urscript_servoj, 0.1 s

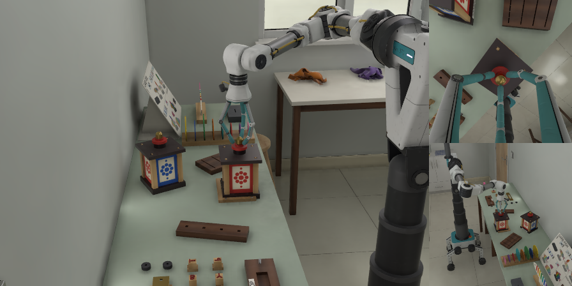R joints 38 86 -53 125 79 -80 -149, 399 -447 200, 0 0 -100, -99 -15 0, 32, tips 0 -23 199, 19 11 199, -20 12 200. Torso joints 504. Base. Camera 554 1106 872, -4 -92 -40, -100 6 -3
servoj([0.6577, 1.5042, -0.9220, 2.1868, 1.3701, -1.3931, -2.6090])
rq_move(208)
set_thumb([0.000, -0.023, 0.199])
set_index([0.019, 0.011, 0.199])
set_middle([-0.020, 0.012, 0.200])
set_torso([0.504])
set_base([0.000, 0.000, 0.0000])

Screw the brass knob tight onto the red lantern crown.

servoj([0.6553, 1.5059, -0.9189, 2.1895, 1.3712, -1.3942, -2.8869])
set_thumb([0.000, -0.022, 0.199])
set_index([0.020, 0.011, 0.199])
set_middle([-0.020, 0.011, 0.200])
set_base([0.000, 0.000, 0.0001])
